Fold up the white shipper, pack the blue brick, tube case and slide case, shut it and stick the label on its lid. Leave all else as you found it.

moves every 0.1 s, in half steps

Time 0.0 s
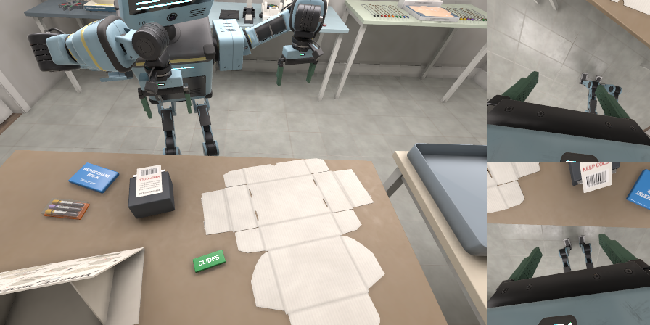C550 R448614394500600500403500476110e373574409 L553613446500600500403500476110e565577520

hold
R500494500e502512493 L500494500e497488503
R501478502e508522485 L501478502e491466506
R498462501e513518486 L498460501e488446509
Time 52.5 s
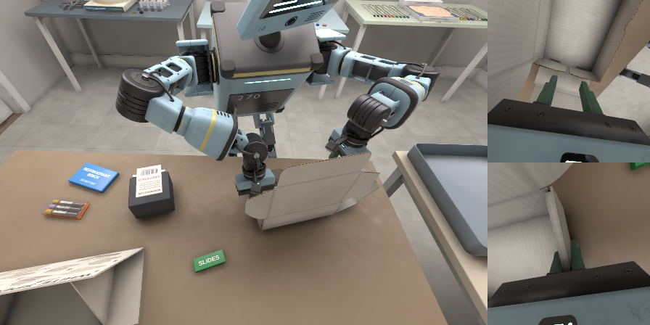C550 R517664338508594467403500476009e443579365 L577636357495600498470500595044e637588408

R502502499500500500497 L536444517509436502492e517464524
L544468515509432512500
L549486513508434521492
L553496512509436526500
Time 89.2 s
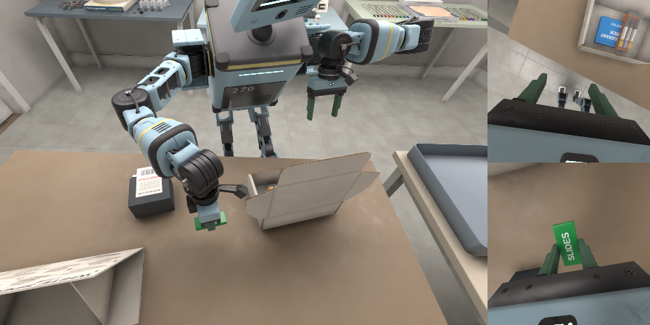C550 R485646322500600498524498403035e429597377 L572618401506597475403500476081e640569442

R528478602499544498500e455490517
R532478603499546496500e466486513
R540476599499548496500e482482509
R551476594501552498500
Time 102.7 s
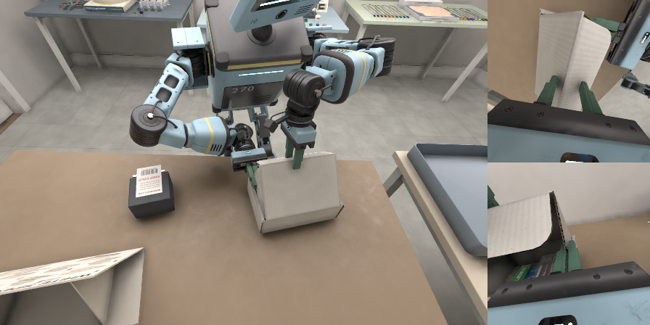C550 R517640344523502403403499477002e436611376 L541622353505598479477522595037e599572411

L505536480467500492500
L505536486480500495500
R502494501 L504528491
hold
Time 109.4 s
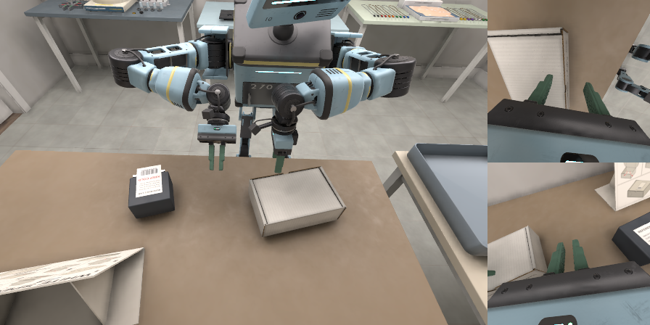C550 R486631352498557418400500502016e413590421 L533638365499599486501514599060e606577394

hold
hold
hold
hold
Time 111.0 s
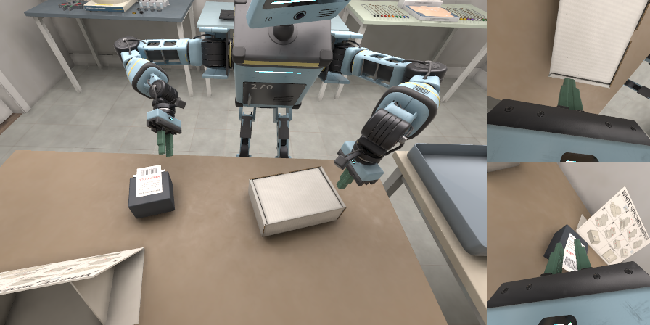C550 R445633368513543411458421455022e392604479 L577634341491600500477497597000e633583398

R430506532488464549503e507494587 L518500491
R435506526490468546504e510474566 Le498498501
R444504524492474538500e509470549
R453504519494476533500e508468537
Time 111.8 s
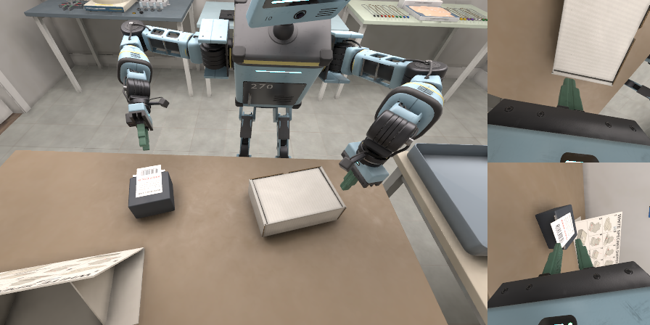C550 R427635376523542412511409459026e395596498 L579634340491600501476497597000e633582399

hold
R500522494
R502546483500498500500
R504556468
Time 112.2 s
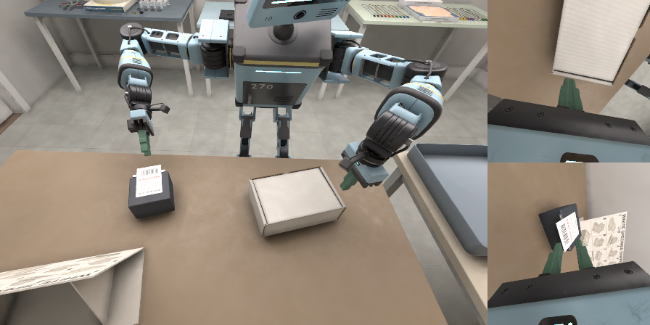C550 R427641373524542412511409459026e394598495 L579634340491600501476497597000e633583399

R507554459
R509534456
R508512462
R505504480
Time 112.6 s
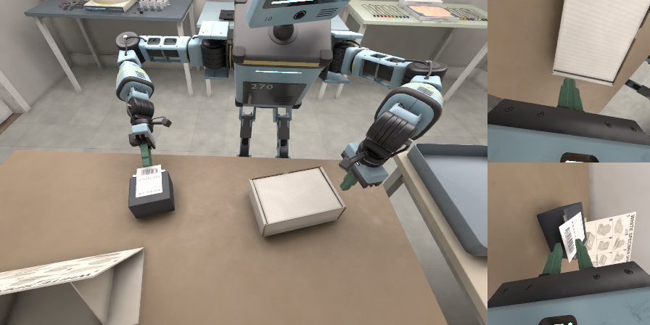C550 R428647365524542412511409460026e393602485 L579634340491600501476497597000e633583399

R502500493
R500500500
hold
hold
R500500500500500500474
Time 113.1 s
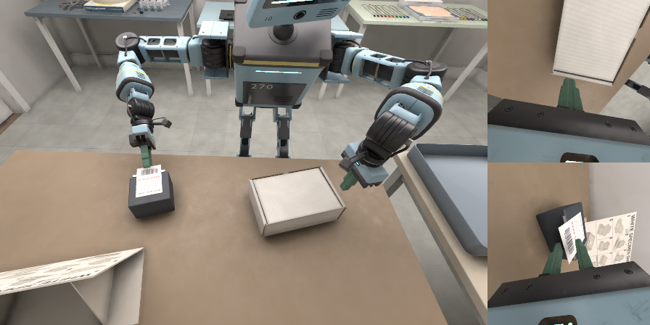C550 R429647364524542412511409459026e393603484 L579634340491600501476496597000e633583399

hold
hold
hold
R500502500
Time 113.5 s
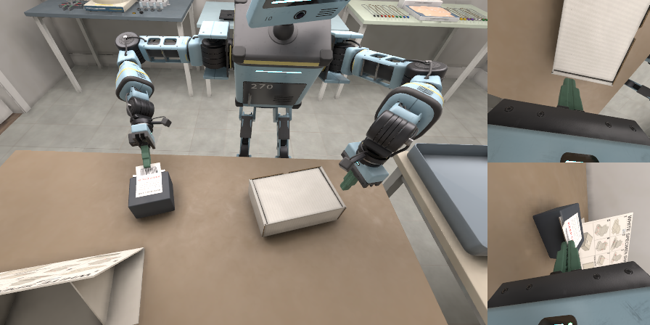C550 R429645364524540412511409461000e393603484 L579634340491600501476497597000e633583399

R500496500
R501478496
R503460489
R505454482 L500498500
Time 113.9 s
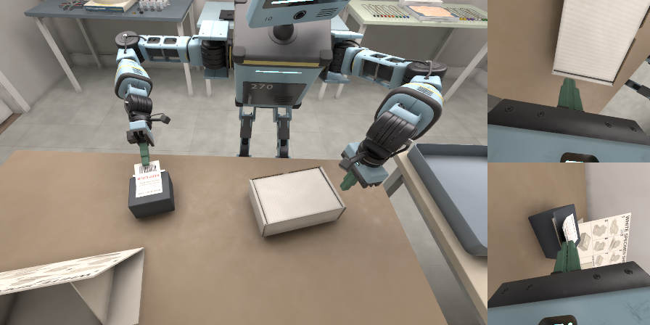C550 R429641363524542412511409460000e393601484 L579634340491600501476496597000e633583399

R507452479
R505452480
R503450487
R501448496
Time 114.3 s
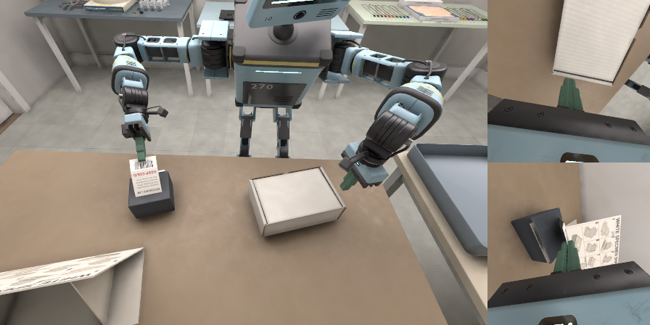C550 R430631359524542413511409459000e392601481 L579634340491600501476496597000e633583398

R501448502
R499452504
R499470502
hold
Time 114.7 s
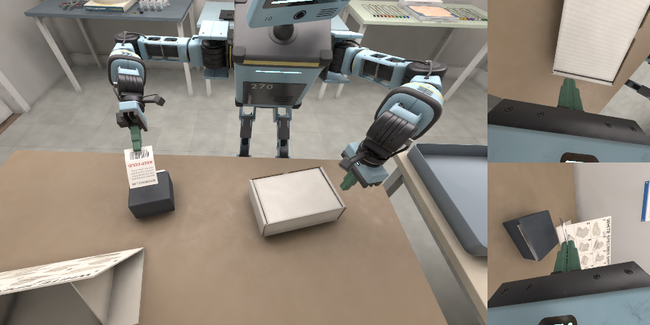C550 R430621360524542412511409459000e392600482 L579634340491600501476496597000e633583398

R500500500
hold
R506500498
R529500492492500500500
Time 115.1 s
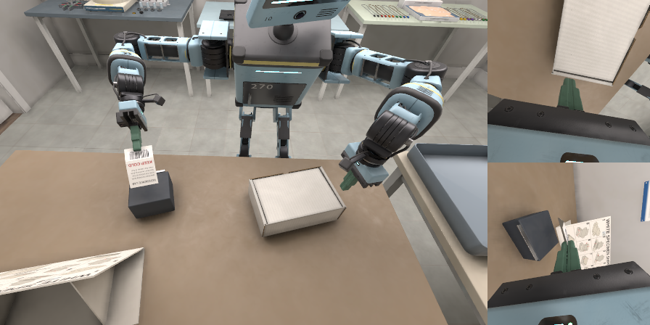C550 R430621360524542412511409459000e392600481 L579634340491600501476496597000e633583398

R558498486484500500500
R574498484482500501500
R575496486482500501500
R575496486479500499500
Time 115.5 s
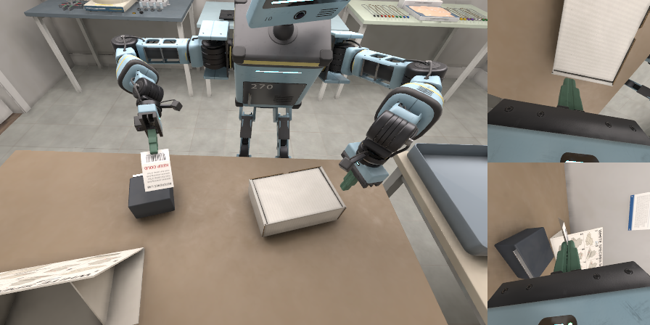C550 R445621357524531408512405471000e392601474 L579634340491600501476496597000e633583398

R583496484479500499500
R595494482477502500500e510510416
R605494482477502500500e519510402
R609494483481500499500e529514393
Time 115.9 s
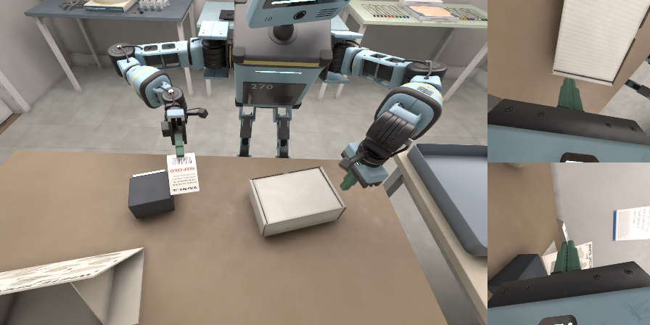C550 R465620353523515404512402487000e395603457 L579634340491600501476496597000e633583398

R612500484487500499500e541518385
R612500486492500500500
R611500488
R611504490502500499500e572512391
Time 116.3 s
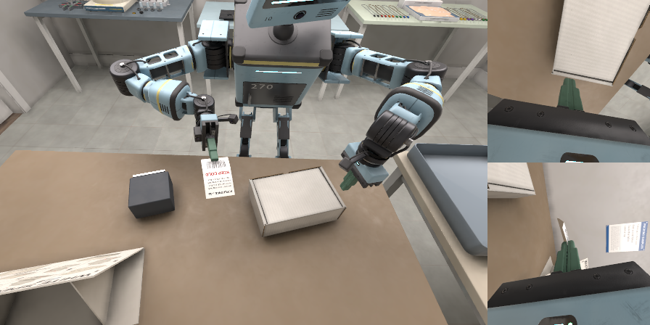C550 R489620350523509403511401493000e405607433 L579634340491600501476497597000e633583398

R612506492506500500500e585502394
R612506494513500501500
R613506496516502500500
R611508497520502499500
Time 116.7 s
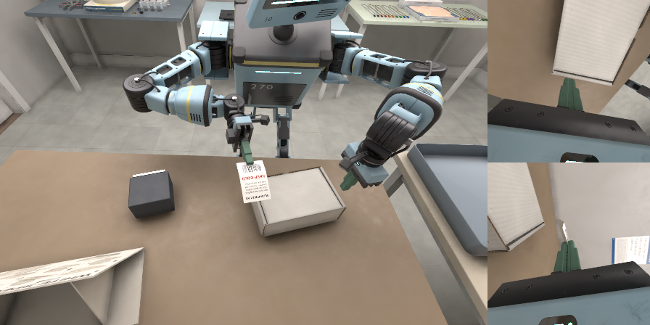C550 R514621349522517404511402485000e424608411 L579634340491600501476496597000e633583398

R613510498527500499500e608486431
R614510500529500500500e610480441
R606508502527500499500e601484454
R594510503527500499500
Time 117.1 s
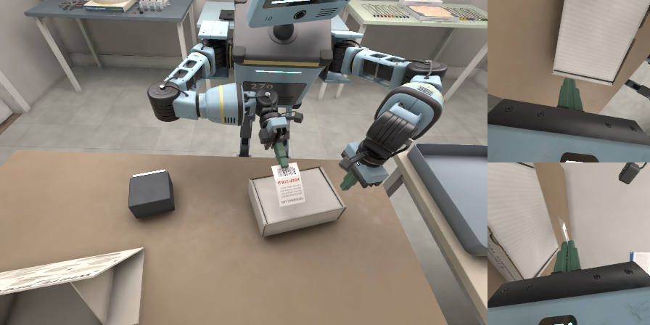C550 R538623349522535409511407466000e448605398 L579634340491600501476496597000e633583398

R559520503516500500500
R523538502
R501550502
R496548507
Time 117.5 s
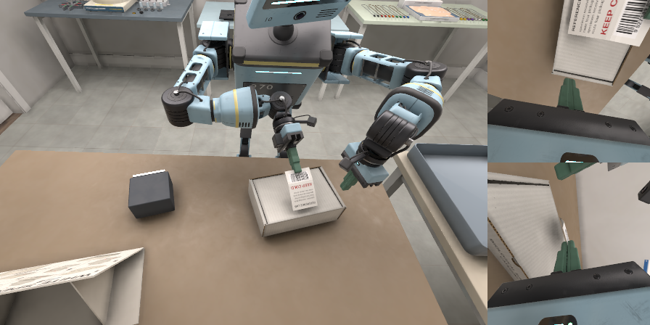C550 R546629349522542412511409459000e456608396 L579634340491600501476497597000e633583398

R495548514
R497544518e493520504
R496544516502500499500
R495544514
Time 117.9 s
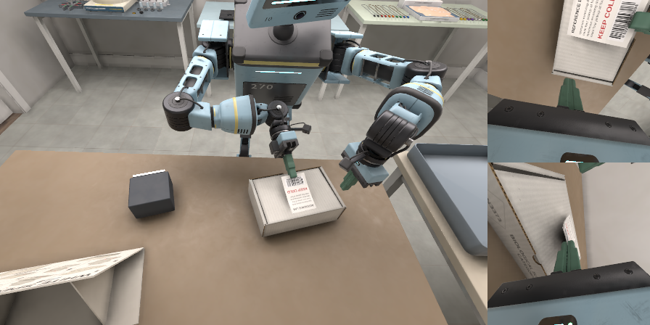C550 R545639352522542412510409460000e455614397 L579634340491600501476497597000e633583399

R496530509
hold
hold
hold
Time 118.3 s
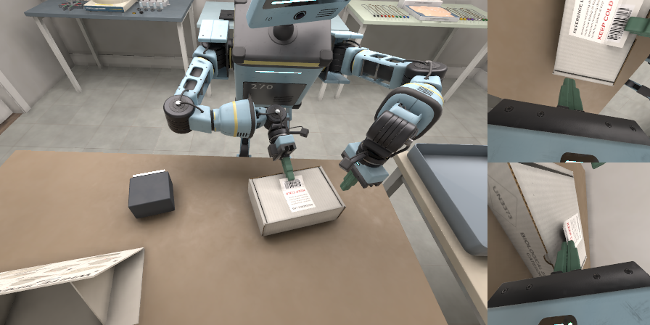C550 R545644353522542412510409459000e455616397 L579634340491600501476496597000e633583398

hold
hold
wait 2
L467506492
L429512484
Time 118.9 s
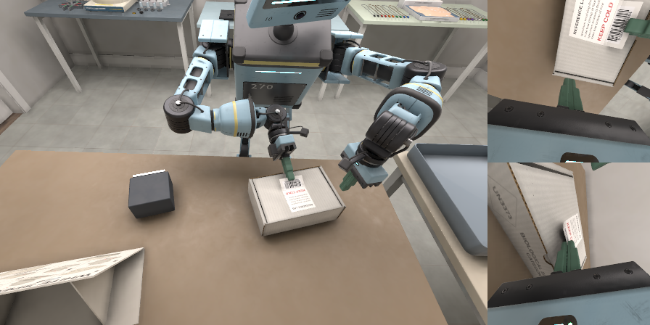C550 R545644353522542412510409459000e455616397 L576634340490600501475496597000e631583398

L405516480
L401520477
L407530480e407516480
L419540483e418518487
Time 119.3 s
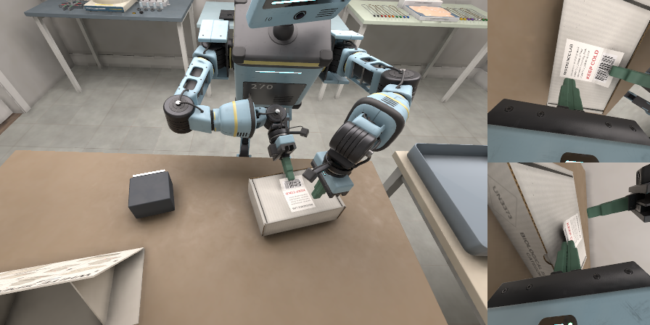C550 R545644353522542412510409459000e455616397 L556639335491600502476496597000e611586392

L451548488
R501498502500500500513 L482550497
R501494502 L500532500
R501490502
